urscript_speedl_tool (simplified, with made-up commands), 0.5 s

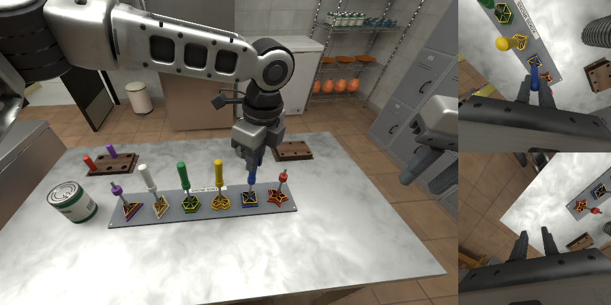R 300 225 179, 0 100 0, -90 0 44, 28. L 56 298 285, 0 100 0, 64 0 77, 16. Base. Head 3 43. Camera 455, 0 68 73, 100 0 0

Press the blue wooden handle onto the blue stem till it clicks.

right: speedl(in_tool([0.000, 0.000, 0.000, 0.00, 0.00, 0.00]), a=5)
right: rq_move(190)
left: speedl(in_tool([0.000, -0.001, 0.043, -0.01, 0.00, 0.00]), a=5)
left: rq_move(255)
set_base([0.000, 0.000, 0.000])
set_head([0.00, 0.00])
